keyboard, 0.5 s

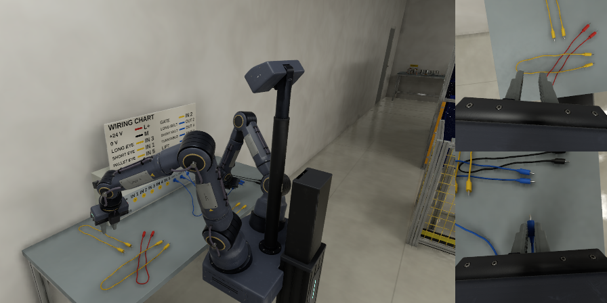R 51 826 1533, 28 71 65, 92 0 -40, 11. L -406 637 860, -26 93 27, 74 0 68, 26. Base. Camera 890, 1 37 93, 100 -2 0

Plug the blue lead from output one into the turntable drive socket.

R> a65 r52 w40 q28 x11
